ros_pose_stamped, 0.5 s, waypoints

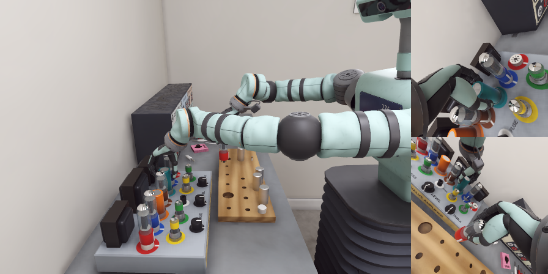R 524 -124 182, 0 0 -100, 100 1 0, 23, tips 13 18 104, 18 54 106, 3 54 105. L 701 -6 121, 0 0 -100, -94 34 0, 44, tips 13 -11 104, 18 -68 105, 4 -67 106. Base. Camera 538 685 494, 5 -94 -35, -100 -4 -3
right_pose: {position: {x: 0.5244, y: -0.1240, z: 0.1820}, orientation: {x: 0.704, y: 0.711, z: 0.002, w: 0.001}}
right_gripper: {position: 0.0231}
right_thumb: {thumb_x: 0.0131, thumb_y: 0.0181, thumb_z: 0.1043}
right_index: {index_x: 0.0182, index_y: 0.0540, index_z: 0.1058}
right_middle: {middle_x: 0.0034, middle_y: 0.0536, middle_z: 0.1054}
left_pose: {position: {x: 0.7012, y: -0.0062, z: 0.1209}, orientation: {x: 0.572, y: -0.820, z: 0.001, w: 0.001}}
left_gripper: {position: 0.0439}
left_thumb: {thumb_x: 0.0126, thumb_y: -0.0109, thumb_z: 0.1045}
left_index: {index_x: 0.0178, index_y: -0.0675, index_z: 0.1054}
left_middle: {middle_x: 0.0039, middle_y: -0.0674, middle_z: 0.1057}
base: {forward: 0.0000, left: 0.0000, turn_left: 0.000}

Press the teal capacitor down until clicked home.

right_pose: {position: {x: 0.5245, y: -0.1242, z: 0.1820}, orientation: {x: 0.704, y: 0.711, z: 0.001, w: 0.001}}
right_gripper: {position: 0.0083}
right_thumb: {thumb_x: 0.0136, thumb_y: 0.0275, thumb_z: 0.1026}
right_index: {index_x: 0.0176, index_y: 0.0462, index_z: 0.1037}
right_middle: {middle_x: 0.0036, middle_y: 0.0525, middle_z: 0.1043}
left_pose: {position: {x: 0.6996, y: -0.0062, z: 0.1531}, orientation: {x: 0.572, y: -0.820, z: 0.002, w: 0.001}}
left_gripper: {position: 0.0446}
left_thumb: {thumb_x: 0.0124, thumb_y: -0.0100, thumb_z: 0.1045}
left_index: {index_x: 0.0178, index_y: -0.0680, index_z: 0.1054}
left_middle: {middle_x: 0.0040, middle_y: -0.0681, middle_z: 0.1056}
base: {forward: -0.0001, left: 0.0001, turn_left: 0.000}
